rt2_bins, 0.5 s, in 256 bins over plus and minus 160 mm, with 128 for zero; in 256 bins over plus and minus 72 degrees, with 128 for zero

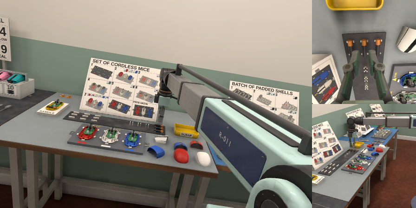R 231 -775 855, 0 0 -100, 0 100 0, 18. Camera 290 207 1275, -2 -94 -33, -99 -3 16

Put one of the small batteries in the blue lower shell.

0 128 128 122 128 128 128 207
